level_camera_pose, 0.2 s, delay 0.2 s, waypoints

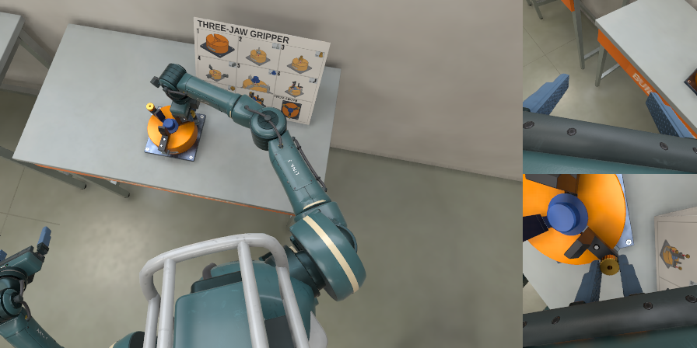R -237 964 467, 0 100 0, 22 0 98, 25. L -615 840 42, -36 67 65, 87 0 49, 110. Base. Camera 1079, -1 97 26, 100 1 0
R441741367500600500522500598025 L346710260464567565587500549110 B500500500

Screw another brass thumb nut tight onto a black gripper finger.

R440741367500600500588500547000 L346710261
